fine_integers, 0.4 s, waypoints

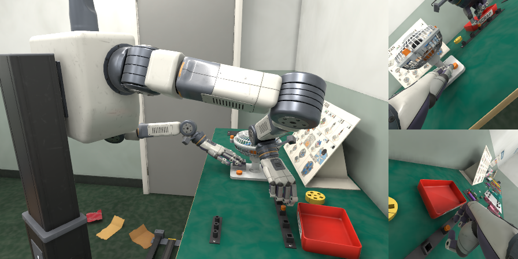R 366 -458 913, -4 -6 -100, -53 -84 7, 11, tips 17 28 106, 17 66 108, 6 43 74, -10 40 66, -21 39 60. L 502 -124 871, 8 -16 -98, -39 90 -18, 32, tips 56 -104 74, 27 -145 96, 5 -156 98, -18 -147 95, -40 -122 85. Base. Camera -334 -716 1356, 72 63 -29, 65 -76 -1
36650,-45801,91286,29515,-8546,-340,1140,1703,2841,10613,1733,6614,10830,591,4349,7364,-982,4015,6623,-2104,3945,5993,50155,-12449,87071,-6268,30225,-2734,3196,5593,-10363,7448,2698,-14485,9552,467,-15633,9815,-1796,-14734,9457,-3954,-12248,8495,0,0,0

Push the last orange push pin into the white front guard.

37074,-46339,89343,29524,-8544,-416,1199,1711,2881,10641,1730,6590,10821,577,4401,7297,-986,4016,6595,-2170,3956,5951,49796,-11764,84117,-6250,30815,-405,1666,5602,-10357,7450,2678,-13293,10734,571,-12597,12352,-1787,-14487,9795,-3984,-12330,8531,-4,3,-1
